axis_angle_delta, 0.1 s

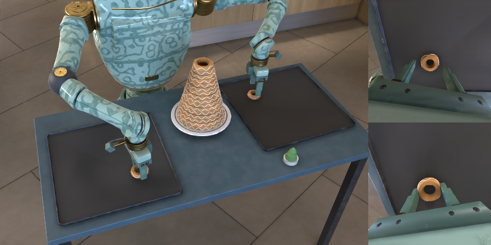R 616 -171 34, 0 0 -100, -99 -17 0, 54. L 351 386 50, 0 1 -100, 99 -17 0, 68. Base. Camera 1516 -326 1084, -69 24 -68, 32 95 0

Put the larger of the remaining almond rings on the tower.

right position: -0.4 0.7 3.7; rotation: 0.03 0.89 0.45 0.1; gripper: 4.6
left position: 0.0 0.0 0.0
